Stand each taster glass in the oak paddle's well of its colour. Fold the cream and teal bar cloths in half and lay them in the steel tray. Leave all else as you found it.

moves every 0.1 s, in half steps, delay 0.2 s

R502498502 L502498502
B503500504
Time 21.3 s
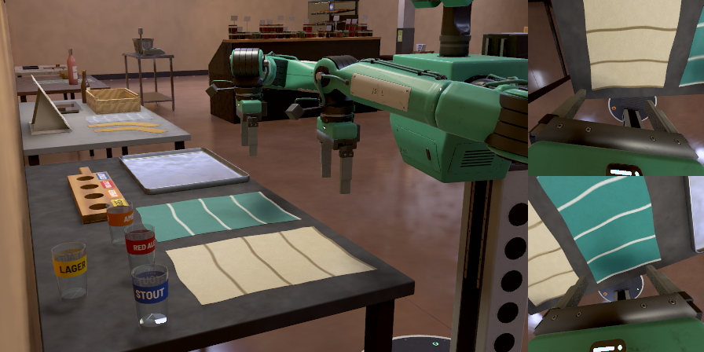C516 R493576590500600501481499598110e510534680 L539576512501600500481500598110e600535445

B511500514
B521499528
B532499540
B540500551
B546500559
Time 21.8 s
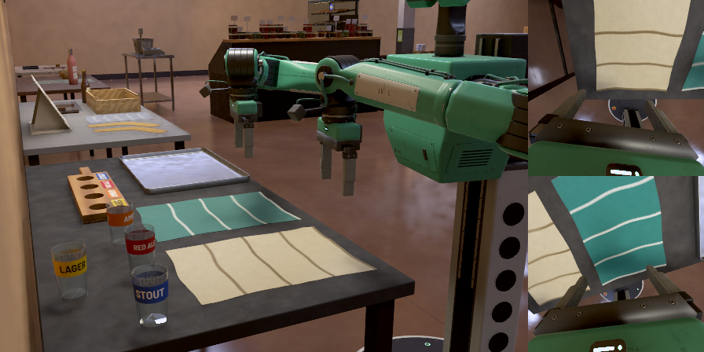C516 R488576580500600501475499597110e502534673 L539576506501600500475500597110e602535443

B550500565
B553500568
B552501568
B549501564
B544500558
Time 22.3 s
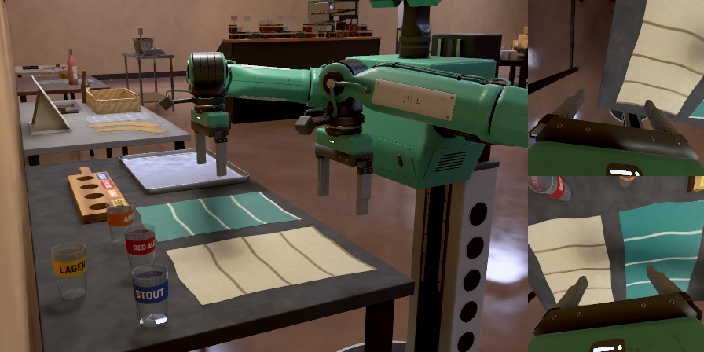C516 R472576538500600501452499588110e464534634 L539576478501600501452500588110e615535432

B538499549
B529499538
B519500525
B508500511
hold
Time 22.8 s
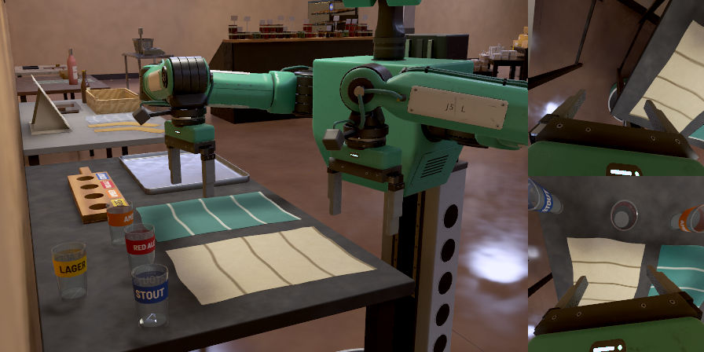C516 R467576503500600501437499577110e440534592 L544577456501600501436500577110e629535426

hold
hold
hold
hold
hold
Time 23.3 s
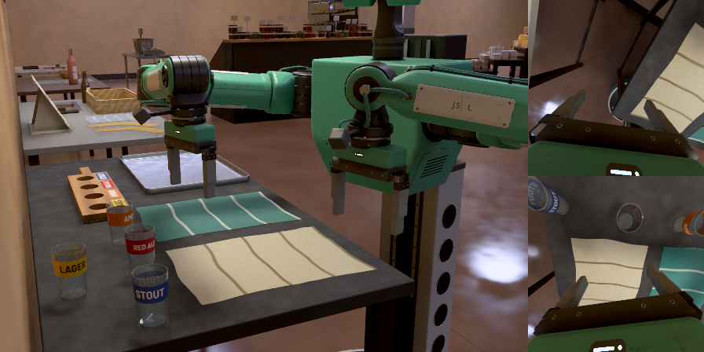C516 R467576502500600501436499577110e438534588 L545576456501600501436500577110e631535426

hold
hold
hold
R496502490498496502500
R494506474496492502495
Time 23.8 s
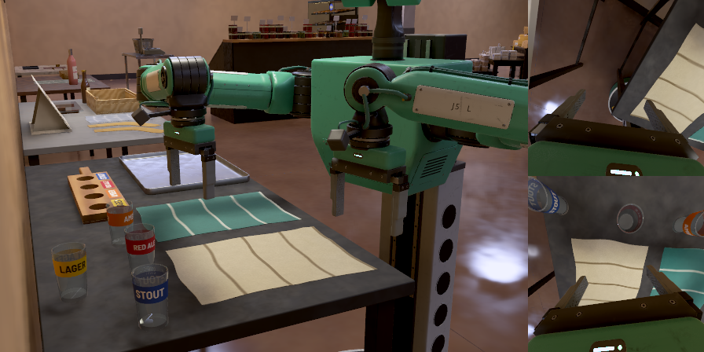C516 R467576501500600501436499577110e438534588 L545576456501600501436500577110e630535426

R490510454494488504500
R484512436492484506493
R482516420490480508500
R480518410486476510494
R478518408486476510500
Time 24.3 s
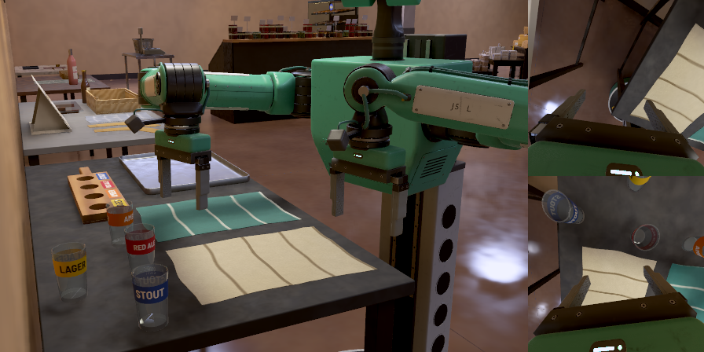C516 R464579489496600496428500569100e440535581 L544576456501600501436500577110e630535426

R478518408486476510496
R478518408486476508500
R480518414488476508497
R482514428488480508500
R486508446490486506500
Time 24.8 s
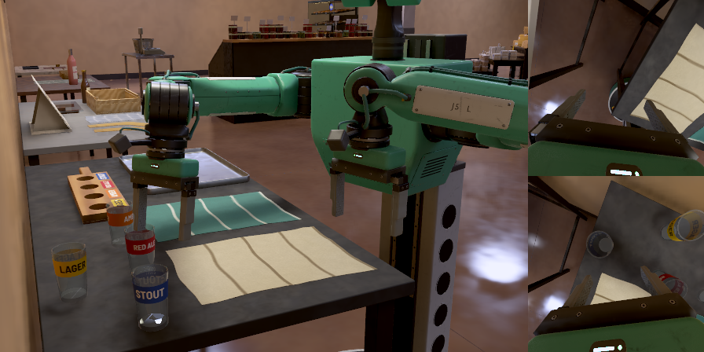C516 R458585462492598483414501551087e449538565 L544576456501600501436500577110e630535426

R492504468494492504500
R498502484496496504500
hold
hold
hold
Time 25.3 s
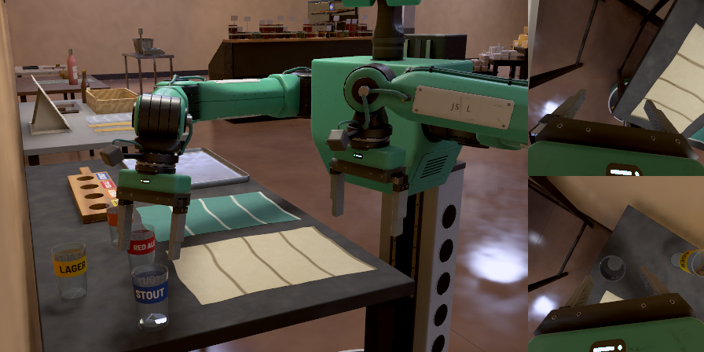C516 R455587451489597477409500542087e455540557 L544576456501600501436500577110e630535426

R500498502
R500500502
R502512496
R504526490
R504542488
R500550488
R498546492
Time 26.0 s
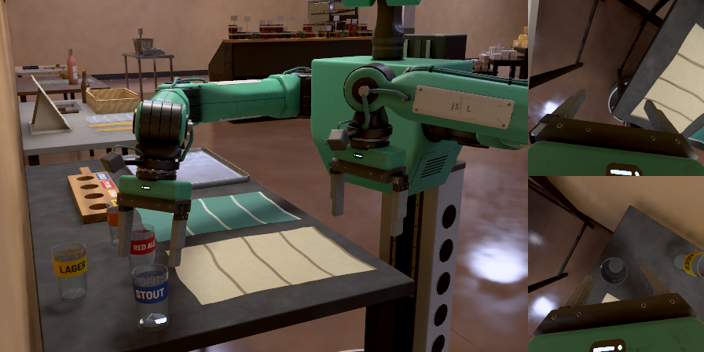C516 R456590449489597477409500542087e456541555 L544576456501600501436500577110e630535426

R498536494
R498528498
R498522500
R498510500
R500500502
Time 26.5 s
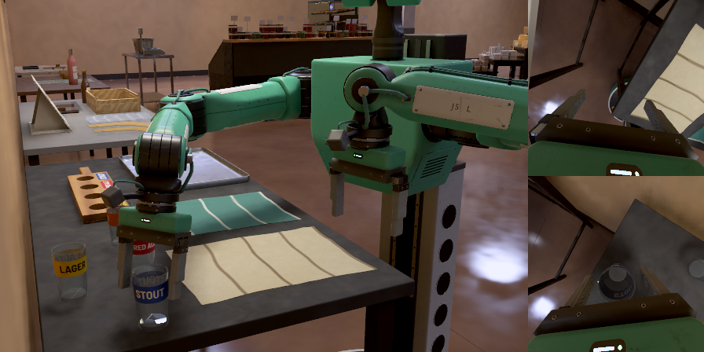C516 R455602446489597477409500542087e458548553 L544576456501600501436500577110e630535426

hold
R500496504500500500466
hold
hold
R502498502
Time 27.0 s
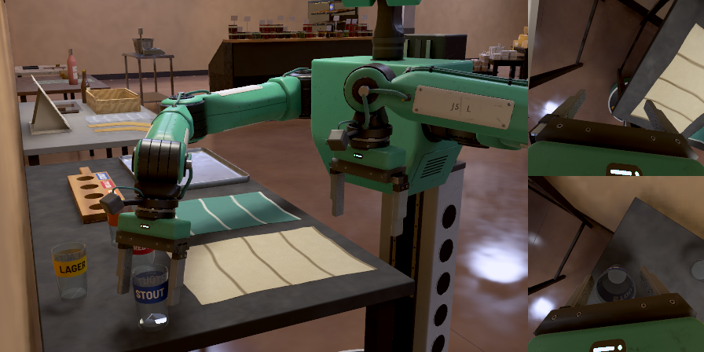C516 R455604446489597477409500542075e458548552 L544576456501600501436500577110e630535426

hold
hold
R502480502498500498493
R502458504498500498504
R500432504500500500500
R498412506
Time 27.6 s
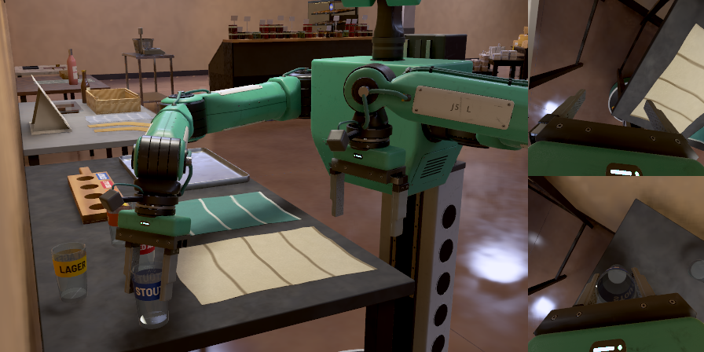C516 R455601446490597476409501542057e458548552 L544576456501600501436500577110e630535426

R494398516
R488402532
R474424560500508500500
R464448582500516500500
R456472594500520500500
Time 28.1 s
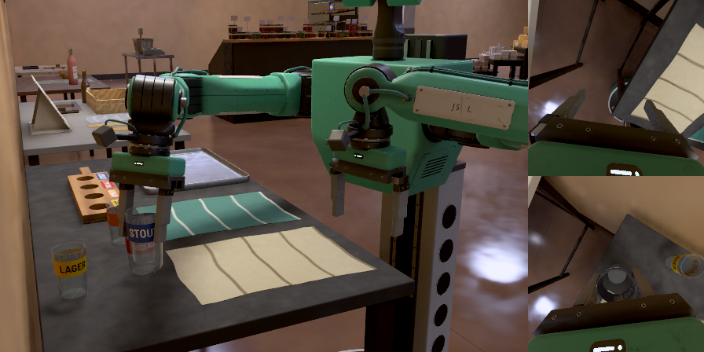C516 R453577451489597476409500542057e456536555 L545576456501600501436500577110e630535426

R456490598500518500500
R456498600500518498500
R454498602502518498500
R454500602502518500500
R456500600500518500500
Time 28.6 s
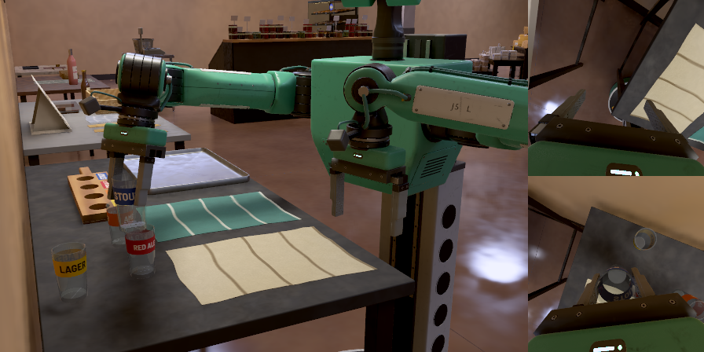C516 R441572476485596478418501558057e442532578 L544576456501600501436500577110e630535426

R456500600500518500500
R454498602502518500500
R454498602502518500500
R456498598500518500500
R456498598500516500500
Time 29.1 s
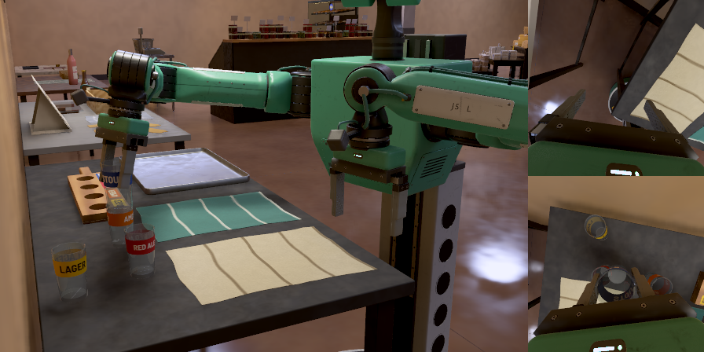C516 R428572504481597482429500571057e434533603 L544576456501600501436500577110e631535426

R456498600500516498500
R456498600500518498500
R456498600500518500500
R456498598500518500500
R456498598502518500500
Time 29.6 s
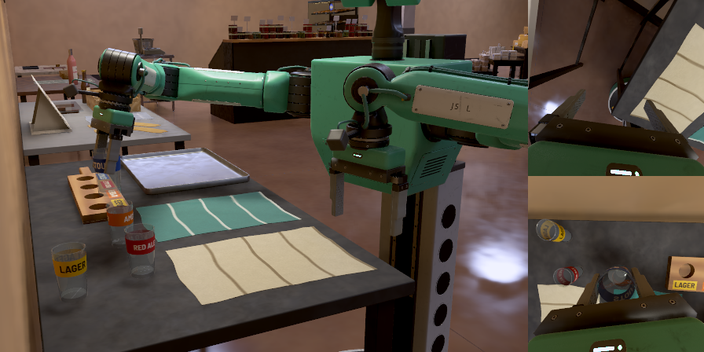C516 R416572531479597484442501582057e433535629 L544576456501600501436500577110e630535426

R458498598502518500500
R458498600500518500500
R458498600500516500500e524502572
R458496598500516500500e524500562
R458496598500518502500e526504560
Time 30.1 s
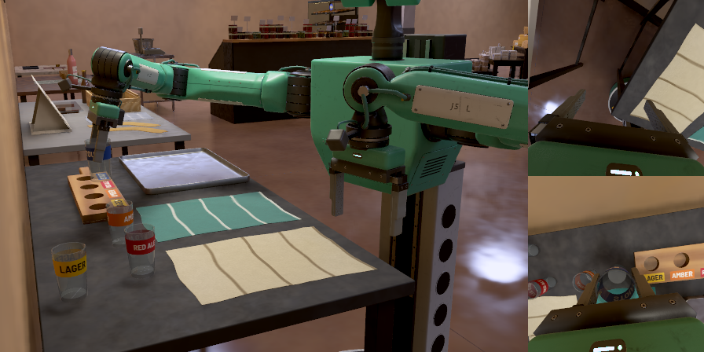C516 R403573559477597488457501590057e438538651 L544576456501600501436500577110e630535426

R456498598502518502500
R456498598502518500500
R458496598500518500500
R458496598500516500500
R458496598500516500500
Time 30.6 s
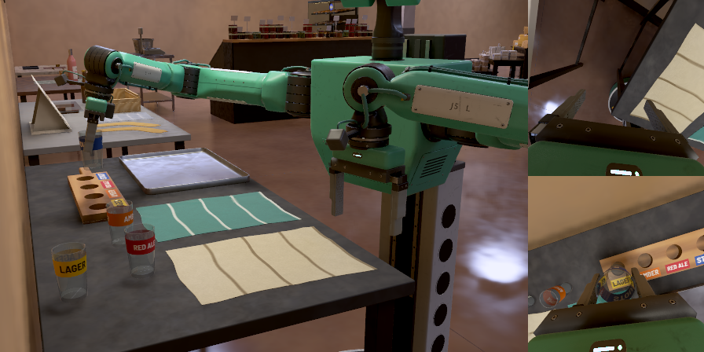C516 R391573586475597493473500596057e445539669 L544576456501600501436500577110e630535426

R458498596500518500500
R458498598500518502500
R458496598502518502500
R460496598502518500500
R460496596500518500500
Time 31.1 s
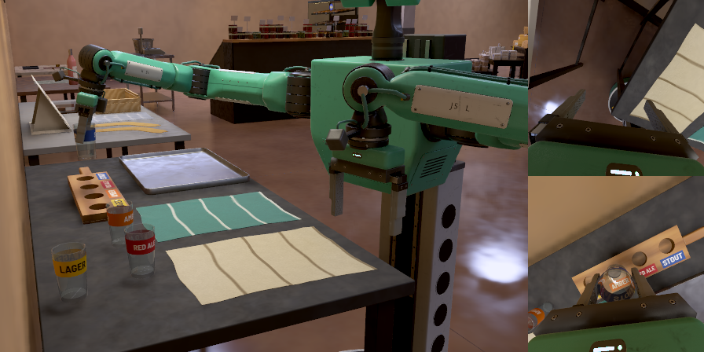C516 R378573613474597497489501599057e453541681 L544576456501600501436500577110e630535426

R458498598500518502500
R460504596500518502500
R462514592500518500500
R468534578502518500500
R476550558502516502500
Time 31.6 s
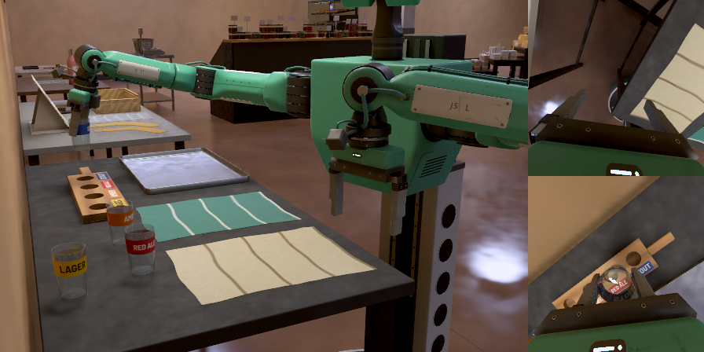C516 R366574640474597501506501600057e458542687 L544576456501600501436500577110e630535426

R488546536500512502500
R496532520500508500500
R500514508
hold
hold
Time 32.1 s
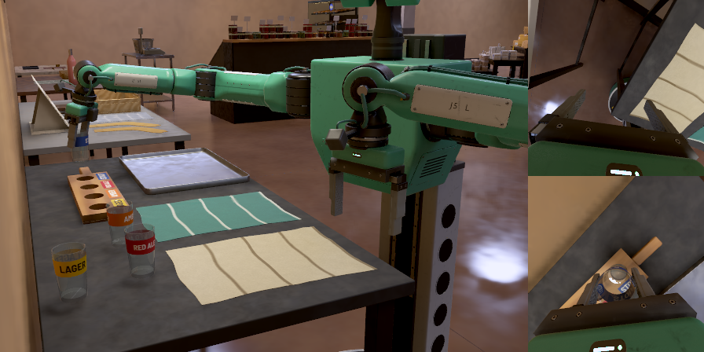C516 R361585653475597504518500598057e459543688 L544576456501600501436500577110e630535426

hold
hold
R504494500
R506492498
hold
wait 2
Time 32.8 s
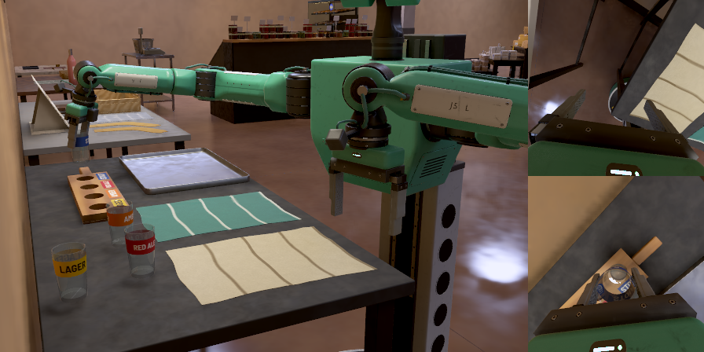C516 R361585652475597504518500598057e459543688 L544576456501600501436500577110e630535426

hold
hold
R504496500
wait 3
R508518500
R514538500
R512546502
R508546500
R506540500
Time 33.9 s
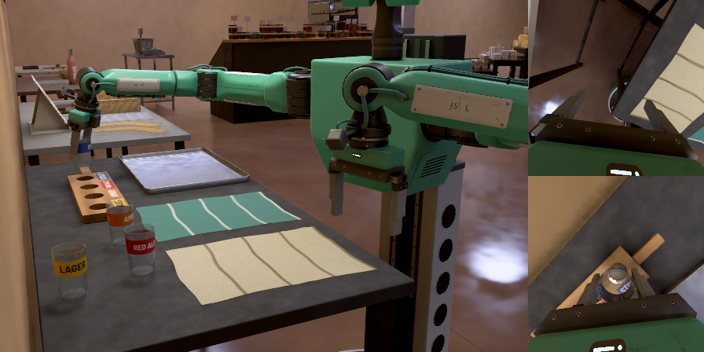C516 R363591652475597505518500598057e460544689 L544576456501600501436500577110e630535426

R504530500
R502526500
R502522500
R504512500
hold
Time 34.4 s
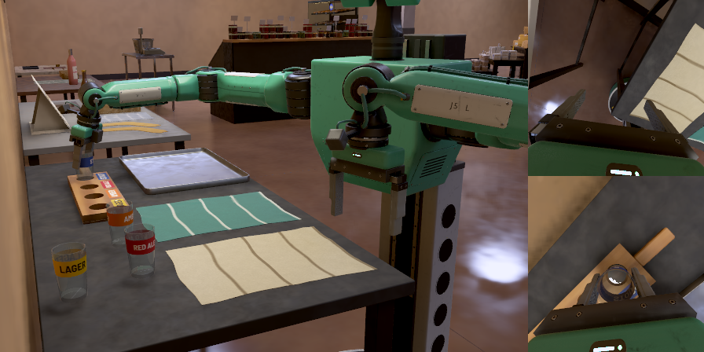C516 R363602653475597505518500598057e461545690 L544576456501600501436500577110e630535426

hold
hold
R502500500500500500521
hold
hold
hold
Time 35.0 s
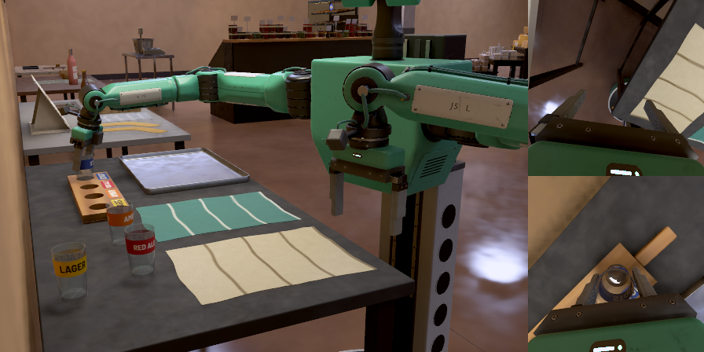C516 R363603652475597505518500598071e461545690 L544576456501600501436500577110e630535426

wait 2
R502478500
R502456500
R504430500
R506414494
R512414470500494500500
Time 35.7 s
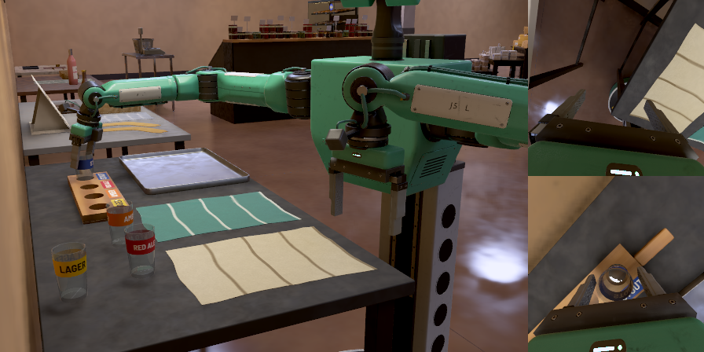C516 R363598652474597504518500598078e461544690 L544576456501600501436500577110e630535426

R520432440500490500500
R526462418500486500500
R530486402500482500500
R532498398500482500500
R532500398500482500500
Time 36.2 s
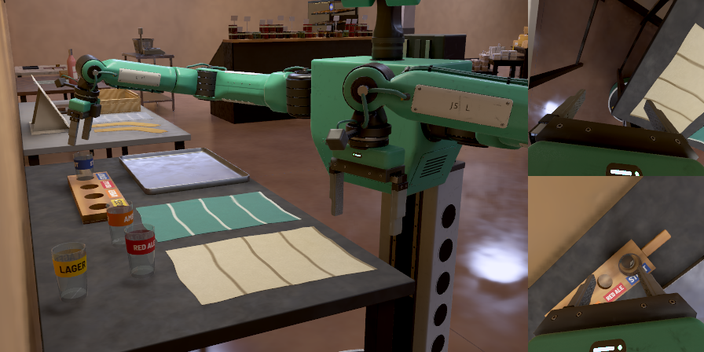C516 R367580641474597503511500599078e459543688 L544576456501600501436500577110e630535426

R532500400500482500500
R534502398500482500503e470498464
R534502398500484500500e470496460
R532500398498484500500e468500456
R532500398498482500500e466504450
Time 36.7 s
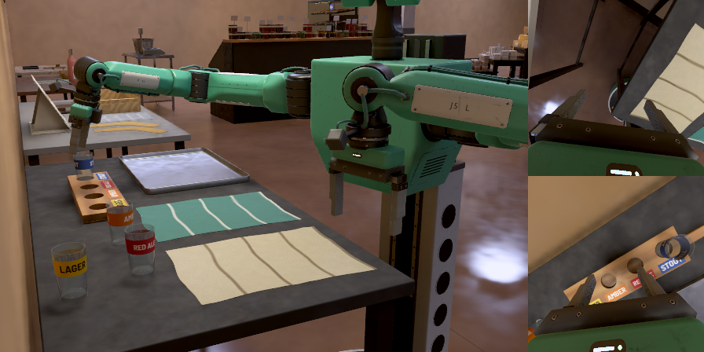C516 R375581612474597499493500600079e452544680 L544576456501600501436500577110e630535426

R534500398500482500500e466502446
R534500400500482500500e466502442
R534500400500482500500e468502440
R532500400500482500500e468502434
R532500398498482500500e470500430
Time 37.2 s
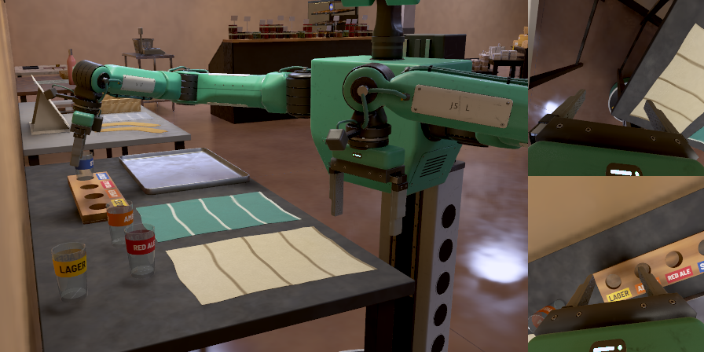C516 R384581584475597494477500597081e444544666 L544576456501600501436500577110e630535426

R532500398498482500500e472500428
R534500400500482500503e474500424
R534500400500482500500
R532500400500482500500
R532500400500482500500
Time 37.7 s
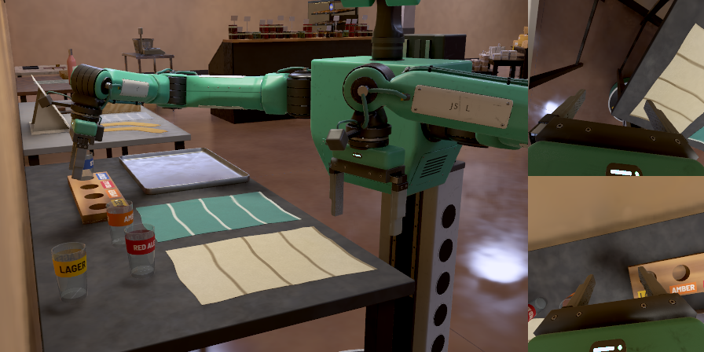C516 R392582555476597490460500592081e436544647 L544576456501600501436500577110e630535426

R532500400498482500500
R534500400498482500500
R534502400500482500500
R532502400500482502500
R532500400498484502500
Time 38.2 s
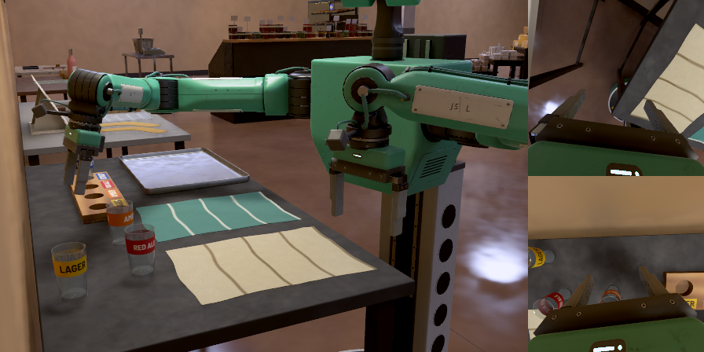C516 R401583527479597486445500583084e432544624 L544576456501600501436500577110e630535426

R534498402498484500500
R534500402498482500500
R532500402498482500500
R530500404500482500503
R526500418500486500500
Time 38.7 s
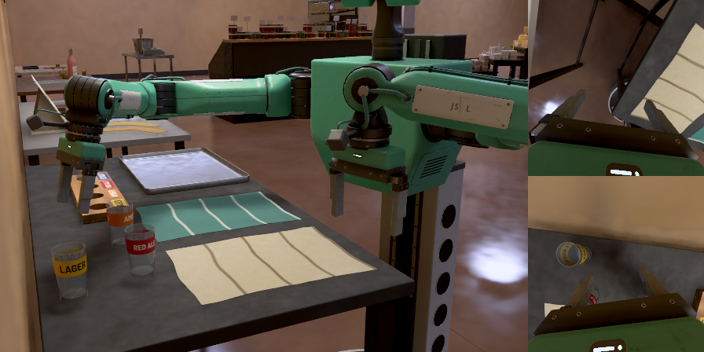C516 R410584498481597482431500573084e434544599 L544576456501600501436500577110e630535426

R522500438498490502500
R514500464498492502500
R508498484
R504498490500498500500
R504498492500498500500
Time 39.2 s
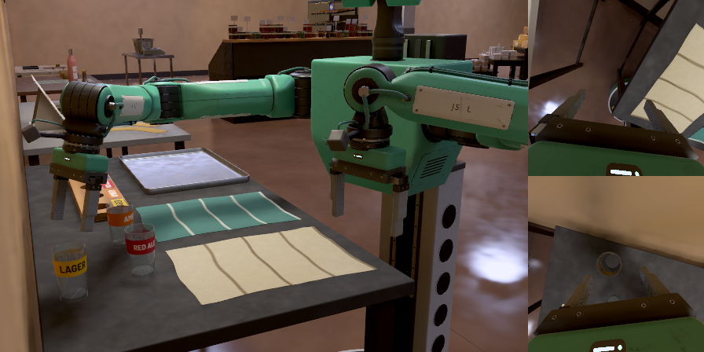C516 R416584478483597480423500564087e441543580 L544576456501600501436500577110e630535426

R504500490
R504500492498498500500
R504498496
hold
R500498504
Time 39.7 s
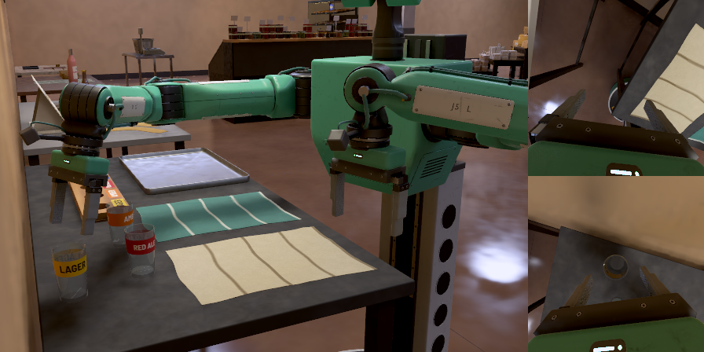C516 R417584474484597480422500562087e442543577 L544576456501600501436500577110e630535426

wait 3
R500498504
R498498506
R498500506
hold
R500498504
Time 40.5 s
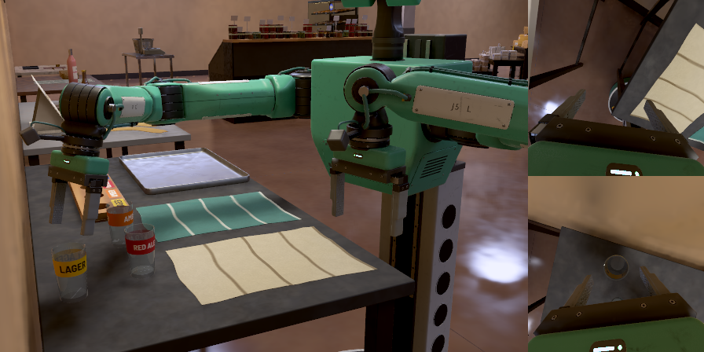C516 R417584474484597479422500562087e442543577 L544576456501600501436500577110e630535426

hold
R500502502
R500518500
R496536496
R492552492
R492558492
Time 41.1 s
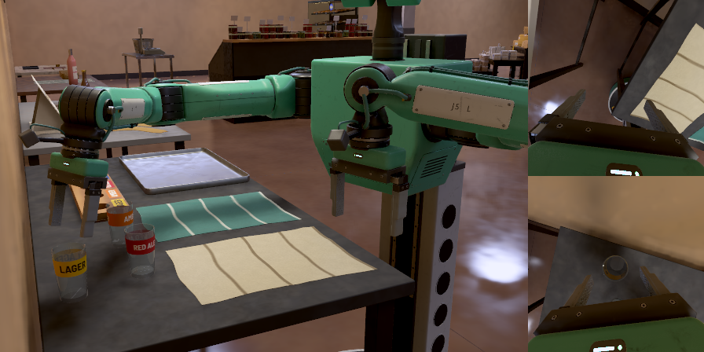C516 R417586474484597479422500562087e442544577 L545576456501600501436500577110e630535426

R494554494
R496540496
R498530498
R498520500
R498510502
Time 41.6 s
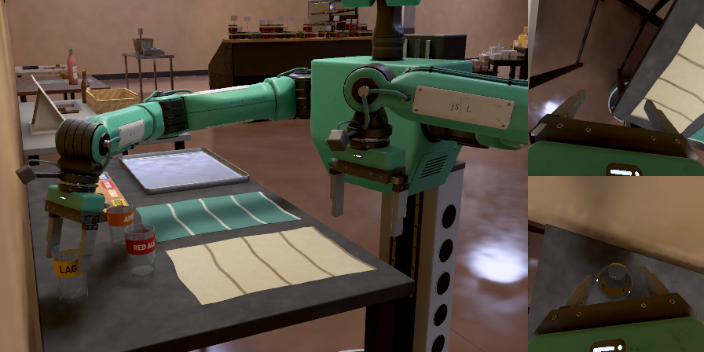C516 R415601472484597479422500562087e444551574 L544576456501600501436500577110e630535426

hold
hold
R502498502500500500466
hold
hold
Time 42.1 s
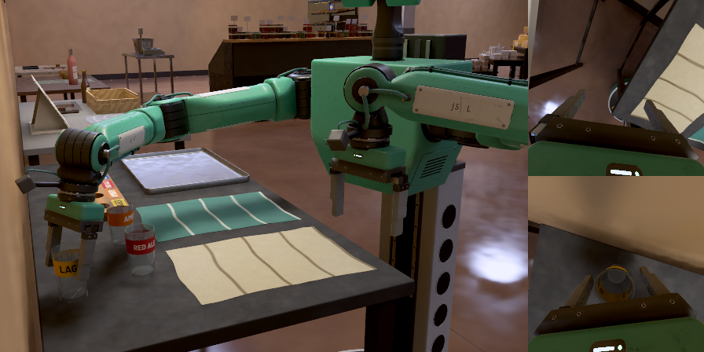C516 R414604471484597479422500562087e444552574 L544576456501600501436500577110e630535426

hold
hold
hold
R500480504500500500493
R500460504500500500504
R502432502
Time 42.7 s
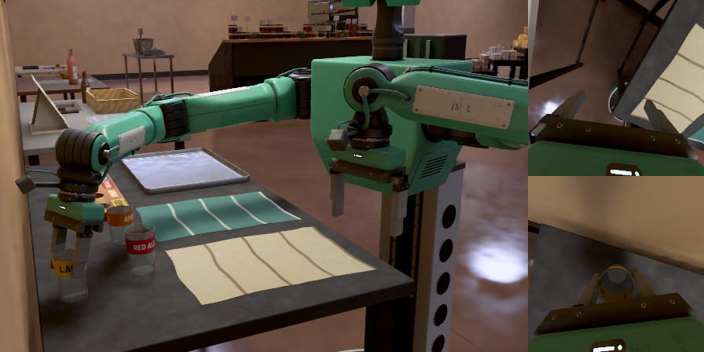C516 R414604471484597480422500562057e444552573 L544576456501600501436500577110e630535426

R502412506
R500402516
R496404530
R488420556500508500500
R486444580500514500500
